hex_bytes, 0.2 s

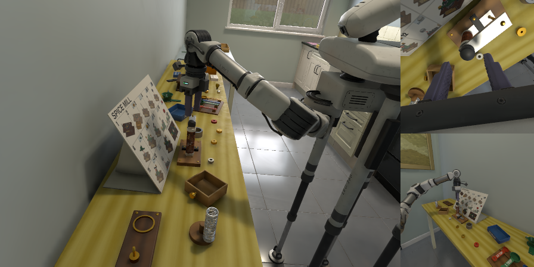R 1 336 790, 0 100 0, 47 0 88, 50. Camera 1402, 4 48 88, 100 -8 0

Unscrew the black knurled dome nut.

7F680191780380087A8C8
